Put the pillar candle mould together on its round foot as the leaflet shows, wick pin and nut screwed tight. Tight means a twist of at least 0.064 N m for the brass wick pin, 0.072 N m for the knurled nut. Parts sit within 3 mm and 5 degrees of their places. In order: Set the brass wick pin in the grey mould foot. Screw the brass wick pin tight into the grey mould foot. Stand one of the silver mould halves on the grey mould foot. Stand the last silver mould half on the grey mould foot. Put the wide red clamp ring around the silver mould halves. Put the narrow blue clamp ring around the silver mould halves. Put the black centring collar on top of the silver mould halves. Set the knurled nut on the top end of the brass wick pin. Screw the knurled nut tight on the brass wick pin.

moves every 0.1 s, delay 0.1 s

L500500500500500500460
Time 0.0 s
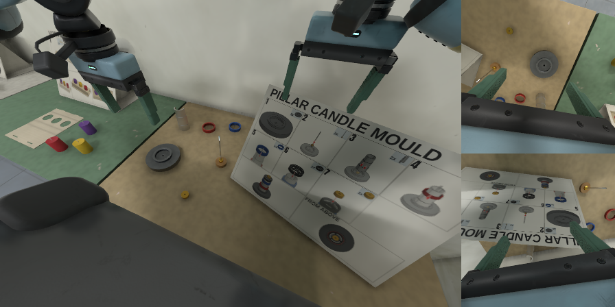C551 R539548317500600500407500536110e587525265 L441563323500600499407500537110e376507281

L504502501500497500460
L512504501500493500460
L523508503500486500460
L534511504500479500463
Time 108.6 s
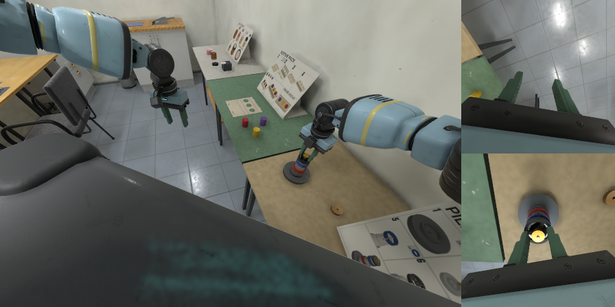C551 R574630350500600500565500424032e592550279 L446601363500600500404500527055e398513312

R500500500500442500500
R500500500500442500500
R500500500500442500500
R500500500500442500500
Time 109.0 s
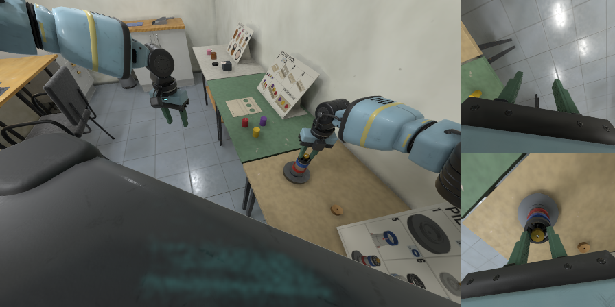C551 R574630350500600500600500501032e593552278 L446601363500600500404500527055e398513312

R500500500500441499500
R500500500500442500500
R499500500500442500500
R500500500500442500500e500499500
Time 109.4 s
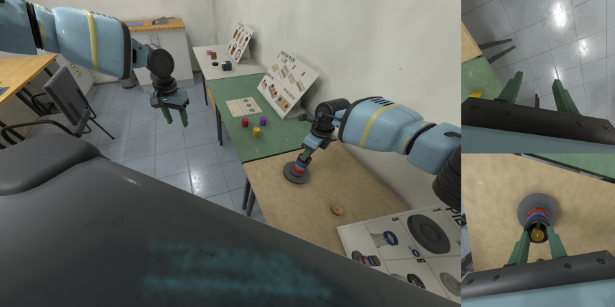C551 R574629350500600500564500577032e593553278 L446601363500600500404500527055e398513312

R500500500500441500500
R500500500500442500500
R500501500500442500500
R500500500500442500500
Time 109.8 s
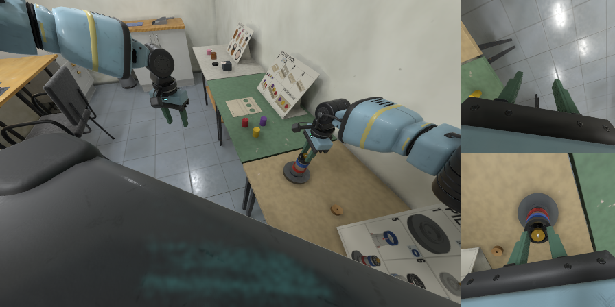C551 R574630350500600500482500598032e593554278 L446601363500600500404500527055e398513312

R500500500500443500500
R500500500500451500500
R501500500500462499482
R500500500500478500500
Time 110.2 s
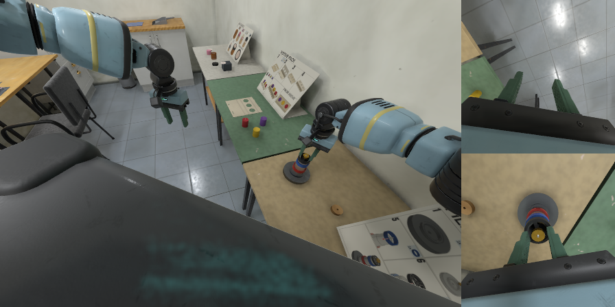C551 R574629350500600500416500554032e594555277 L446601363500600500404500527055e398513312

hold
hold
R500500500500503500500
R500500500500517500492
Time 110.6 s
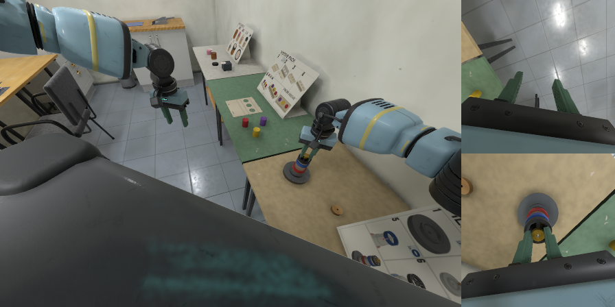C551 R574629350500600500407500536022e594556277 L446601363500600500404500527055e398513312

R500500500500534500500
R500500500500547500500
R500500500500554500500e499495501
R500500500500557500500
